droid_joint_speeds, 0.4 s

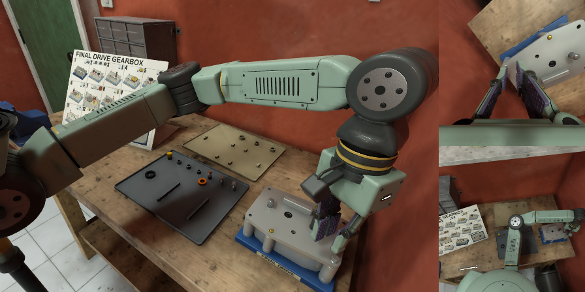R joints -19 103 75 92 76 101 108, 685 -261 123, 2 -5 -100, 7 100 -4, 17. Torso joints 614. Base. Camera 410 -372 432, 40 74 -54, 89 -46 4

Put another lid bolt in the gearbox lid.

[-0.63, 0.10, -0.05, 0.48, -0.24, -0.02, 0.05, 0.85, 0.001, 0.000, 0.000, 0.000]
